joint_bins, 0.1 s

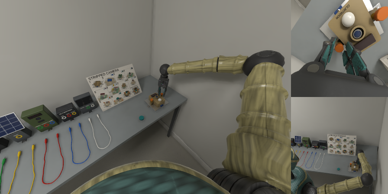R joints 115 50 51 99 104 69 -104, 765 -335 80, 0 0 -100, 57 82 0, 32. Torso joints 597. Base. Head -14 42. Camera 132 -21 652, 72 -18 -67, -24 -97 0

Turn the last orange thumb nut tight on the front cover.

128 128 128 128 128 128 128 37 128 128 128 128 128 128
